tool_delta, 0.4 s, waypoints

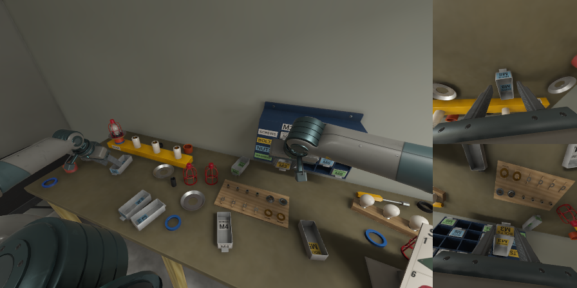R 249 419 489, 16 81 56, -96 0 28, 51. L -520 563 656, 7 87 49, -99 0 15, 68. Base. Head 38 34. Camera 630, 0 56 83, 100 0 0

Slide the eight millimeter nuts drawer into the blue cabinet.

R494495508500500499489 L520500536500500500500 B500500500
